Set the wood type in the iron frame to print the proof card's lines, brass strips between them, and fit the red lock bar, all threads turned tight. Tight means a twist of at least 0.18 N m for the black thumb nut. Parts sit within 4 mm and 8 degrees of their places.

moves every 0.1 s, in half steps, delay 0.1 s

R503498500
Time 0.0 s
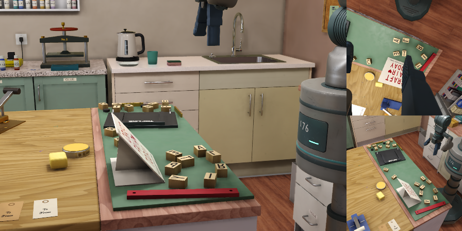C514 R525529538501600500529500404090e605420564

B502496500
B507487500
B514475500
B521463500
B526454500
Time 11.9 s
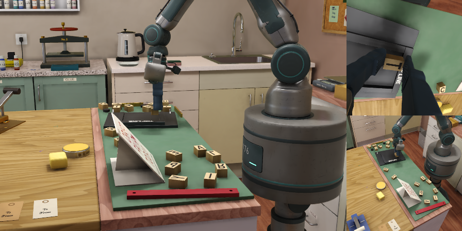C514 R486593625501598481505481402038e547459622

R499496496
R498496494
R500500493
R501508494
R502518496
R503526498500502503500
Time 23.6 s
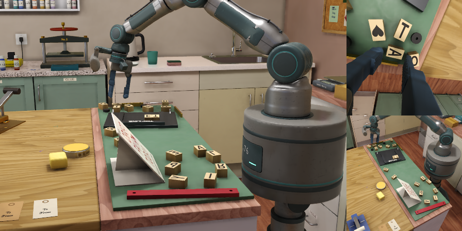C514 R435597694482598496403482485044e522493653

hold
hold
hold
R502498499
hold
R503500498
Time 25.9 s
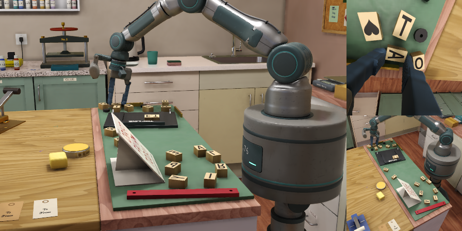C514 R435603694481598497403481486038e521496654

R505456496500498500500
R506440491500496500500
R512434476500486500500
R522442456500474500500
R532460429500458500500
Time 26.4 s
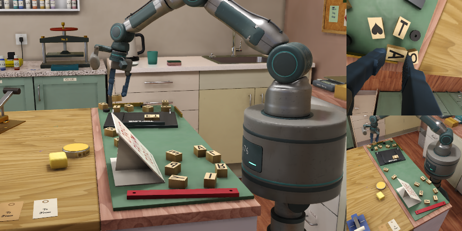C514 R436591691481598496404480479038e526487650

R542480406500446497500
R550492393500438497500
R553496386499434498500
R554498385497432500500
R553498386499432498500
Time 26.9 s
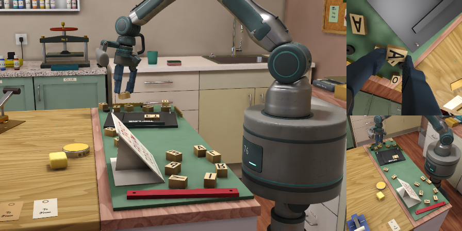C514 R448587665486598488428481433038e533473638

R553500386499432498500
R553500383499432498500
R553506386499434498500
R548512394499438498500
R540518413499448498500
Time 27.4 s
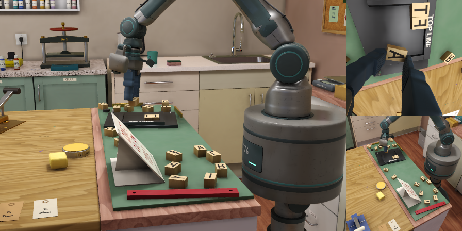C514 R461589635496598482481482404038e537466625

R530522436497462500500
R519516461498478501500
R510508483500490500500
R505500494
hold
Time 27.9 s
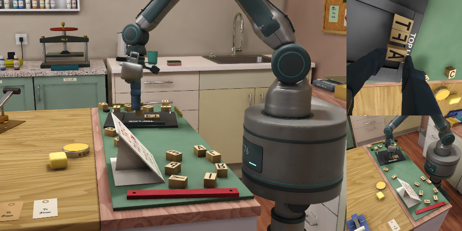C514 R467593624501598481505481402038e536466622

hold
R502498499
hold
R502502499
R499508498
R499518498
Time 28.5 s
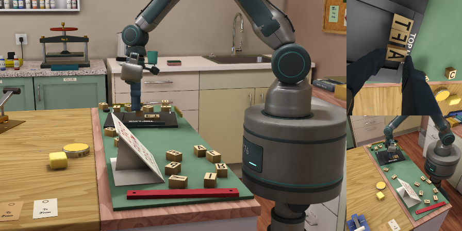C514 R466594623501598481505481402038e536467622

R502524499
R508526497
R512522496
R512512496
R512504496500500500510
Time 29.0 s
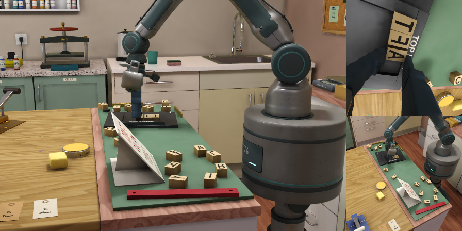C514 R467600623501598481505481402038e533469622

R511504494500500500506
hold
hold
hold
hold
R503490500
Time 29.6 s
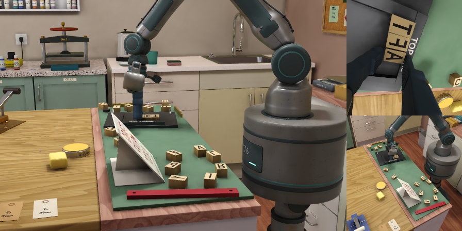C514 R468601623501598481505481402044e533469622

R502480499
R505464494
R511454482500500500504
R523462458
R536480431
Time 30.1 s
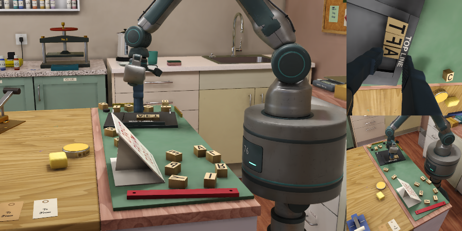C514 R470593619501598481505481402048e539464619

R548492407
R556496391
R560496383
R561496380
R561498380497500500500
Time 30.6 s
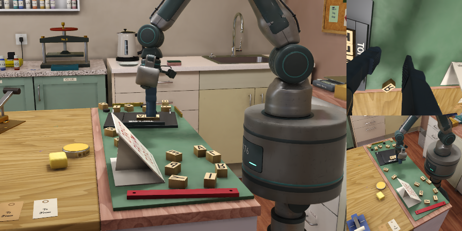C514 R484592590500598482505482402048e548458606

R563498381
R563498381
R562496382
R561496380497502500500
R561498380
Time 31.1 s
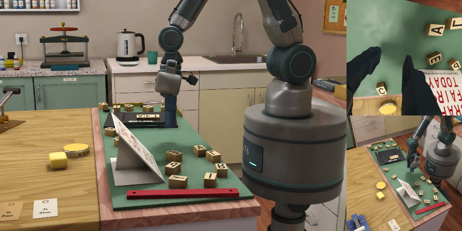C514 R501592559500598482504482402048e557455594

R561498380
R562498382
R561498380
R559498381
R559502384
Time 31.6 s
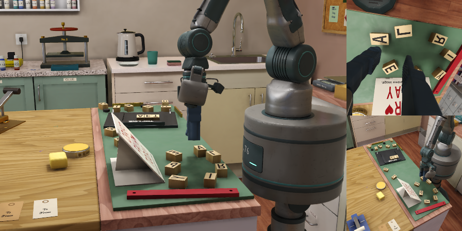C514 R517592527500598482504482402048e563456580

R557508388
R550518406
R536522428
R521518457
R508510481
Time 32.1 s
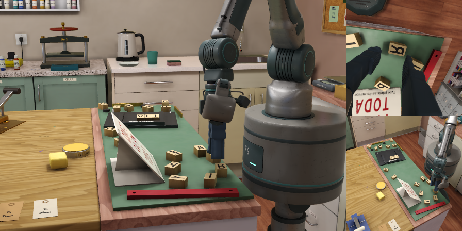C514 R528597505500598482504482402048e564460567

R504500495
hold
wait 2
R500498503
hold
R501498504
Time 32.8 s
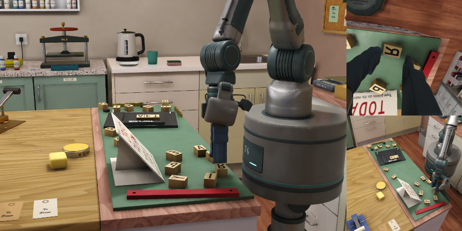C514 R528597504500598481504481402048e564461567

R499498506
hold
hold
R500498503
R501500504
R501502504
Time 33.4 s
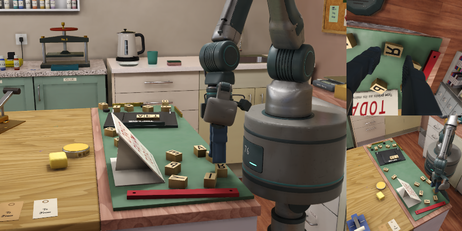C514 R528598505500598481504481402048e564461567

R502510503
R501516502
R501520502
R500518503
R501512504
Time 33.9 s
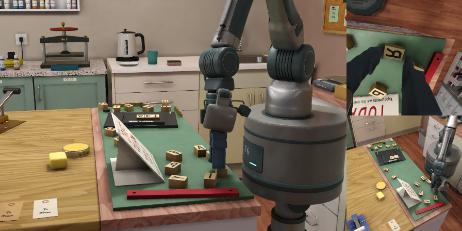C514 R527602505500598481504481402048e562463564

R502506503
hold
hold
R501496502500500500486
hold
hold
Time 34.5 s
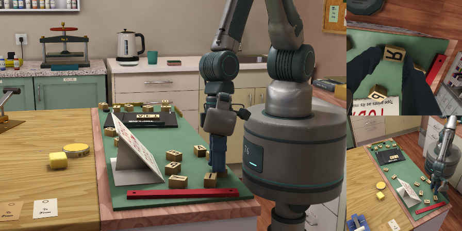C514 R528603505500598481504481402044e562463563

hold
hold
R502498503500500500494
hold
hold
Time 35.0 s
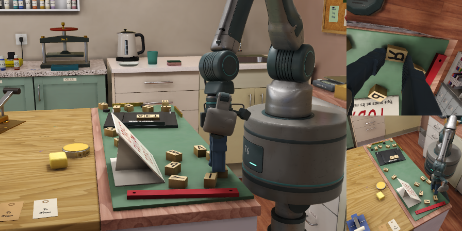C514 R528603505500598481504481402038e562463563

R501490504
R501478504
R501456504
R497438510
R487434527
R476444548
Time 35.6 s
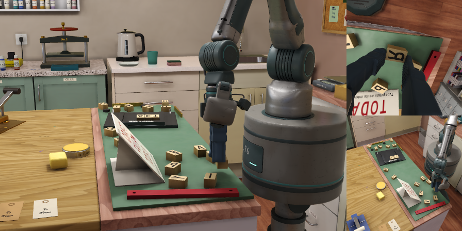C514 R527594507500598481504481402038e566458571

R459464573
R448484594
R441496609
R439498613
R439498613
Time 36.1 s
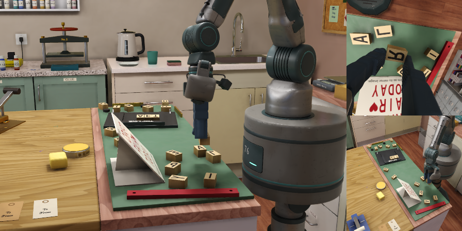C514 R514587529501598480504480402038e564454584

R440498614
R439498615
R437500614
R437500614
R437500614
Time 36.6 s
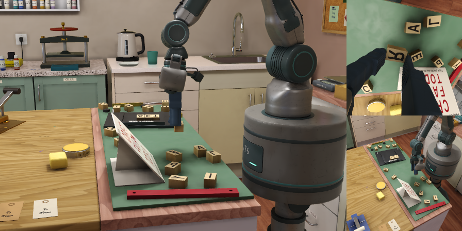C514 R498587558501598480504480402038e557455596

R437498614503498500500
R437498614
R439500613
R439500613
R437500614
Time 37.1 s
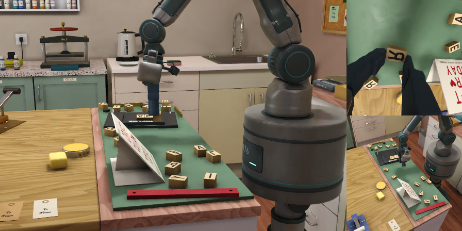C514 R481587588502598480505480402038e547458607

R439500613
R439506610
R442514603
R452520586
R463522565
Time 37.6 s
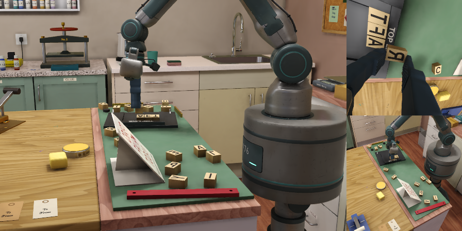C514 R465589617502598480505480402038e536466619

R480518537
R492510516
hold
hold
hold
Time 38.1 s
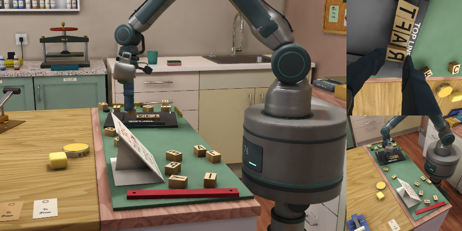C514 R460593624501598481505481402038e533469622

hold
hold
R504498495
R505498494
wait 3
R499498498
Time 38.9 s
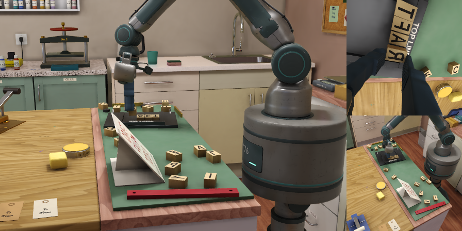C514 R461593623501598481505481402038e533469622

hold
R499502498
R500506500
R502516499
R503524498
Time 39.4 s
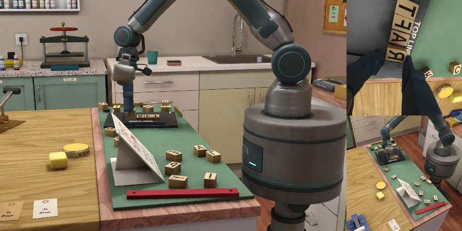C514 R460595623501598481505481402038e531470622

R508526497
R510522497
R512512496
R509502496
R508498497
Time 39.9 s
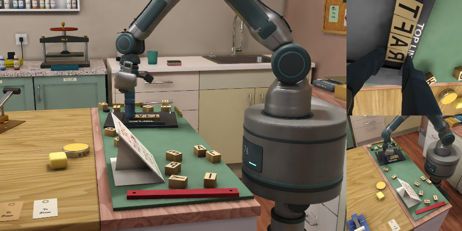C514 R462600623501598481505481402038e530472622

R506498495500500500510
R505498496500500500506
hold
hold
hold
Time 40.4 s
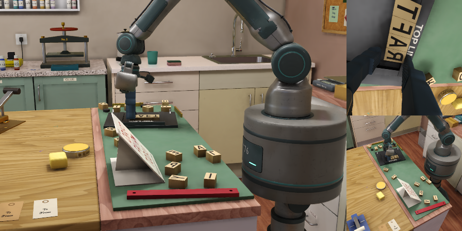C514 R462600623501598481505481402044e530471622

hold
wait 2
R503492498
R503482498
R502466493500502500500
R500456487500508500500
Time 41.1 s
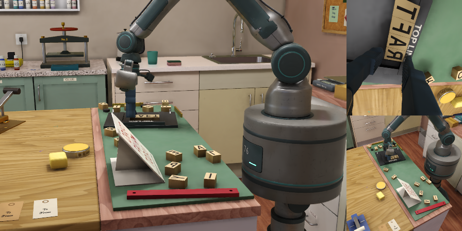C514 R462597622501598481504481402044e532470622

R497464465500520500500
R492476439500534500504
R488488410500550500500
R483494390498562501500
R483498380498568501500
